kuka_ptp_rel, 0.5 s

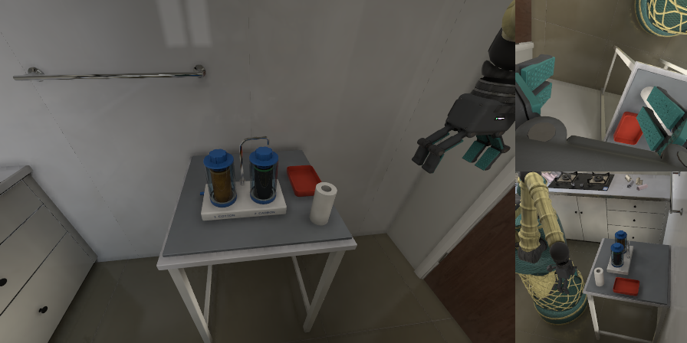R joints 170 -15 -44 122 20 -62 -53, 465 -456 263, 0 0 -100, 0 100 0, 112. Torso joints 443. Camera 138 -8 508, 81 -7 -58, -9 -100 0

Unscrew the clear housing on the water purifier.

PTP_REL {A1 -1.65, A2 -0.49, A3 1.78, A4 -1.94, A5 1.71, A6 -0.64, A7 7.81}
GRIP(69.8)
SET_torso({t1 0.9})
